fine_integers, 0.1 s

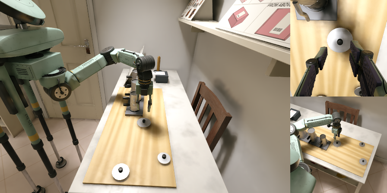R 703 30 124, -1 0 -100, 99 15 -1, 44. Base. Camera 809 -613 584, -13 85 -52, 99 17 3
70279,2988,12387,-20382,-23794,55,4433,0,0,0

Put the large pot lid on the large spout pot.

70699,2394,9187,-20448,-23882,11,4433,-4,-8,-1
